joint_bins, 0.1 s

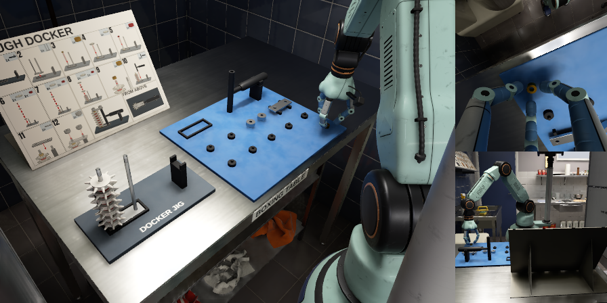R joints 55 30 103 9 43 -93, 272 -414 36, 0 -1 -100, 85 52 0, 31, tips 0 -23 147, 21 12 147, -21 12 147. Torso joints 283. Base. Camera -13 423 598, 47 -60 -65, -76 -64 4

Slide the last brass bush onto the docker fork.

128 130 128 128 126 128 44 128 129 127 126 127 126 130 127 126 128 128 128 128
